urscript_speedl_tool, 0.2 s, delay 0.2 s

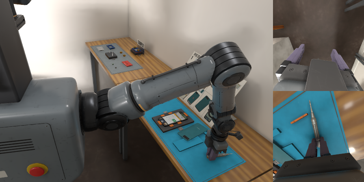R 363 736 598, 0 100 0, 18 0 -98, 15. L -365 800 838, 0 100 0, 98 0 19, 94. Base. Camera 1572, 2 55 84, 100 -3 0

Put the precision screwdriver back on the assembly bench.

speedl(in_tool([0.002, 0.003, 0.001, 0.00, 0.00, 0.00]), a=5) # right
rq_move(174) # right
speedl(in_tool([0.000, 0.000, 0.000, 0.00, 0.00, 0.00]), a=5) # left
rq_move(0) # left
set_base([0.000, 0.000, 0.00])
